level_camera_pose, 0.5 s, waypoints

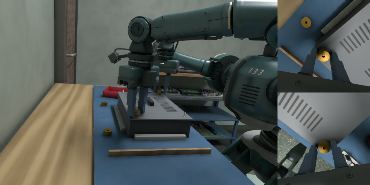R 104 179 796, 0 100 0, -93 0 38, 30. L 12 183 533, 1 100 0, 68 -1 74, 30. Base. Camera 272, 2 24 97, 100 -10 0
R526545449500600500407500538030 L503546383501600500568499574030 B500500500

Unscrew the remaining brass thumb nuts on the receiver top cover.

R526545449500600500457500590037 L503546383500600500598500517037
